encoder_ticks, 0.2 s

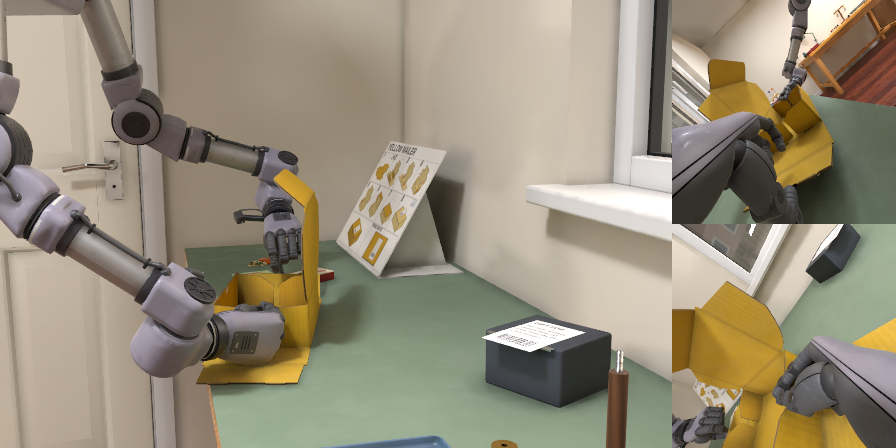R joints -8 6 63 114 -53 -27, 353 -73 861, 10 99 -1, 97 -10 -23, 0, tips 12 43 124, 20 46 124, 5 45 63, -12 43 56, -28 40 51. L joints 7 20 64 80 -84 -110, 382 253 838, 9 -36 -93, -3 93 -37, 29, tips 15 -15 109, 23 -74 109, 5 -44 74, -11 -40 66, -27 -38 59. Torso joints 724. Base. Camera 366 -1242 1180, 8 98 -16, 100 -9 -1
1958,2116,2765,3344,1440,1740,0,12,43,124,20,46,124,5,45,63,-12,43,56,-28,40,51,2133,2271,2779,2954,1098,792,29,15,-15,109,23,-74,109,5,-44,74,-11,-40,66,-27,-38,59,724,0,0,2048

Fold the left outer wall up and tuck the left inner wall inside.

1962,2116,2737,3352,1433,1725,0,17,60,118,19,35,118,5,45,63,-12,42,56,-27,40,51,2108,2289,2830,3037,1074,821,22,17,-22,108,24,-74,109,5,-44,74,-11,-39,66,-27,-38,59,723,0,0,2048
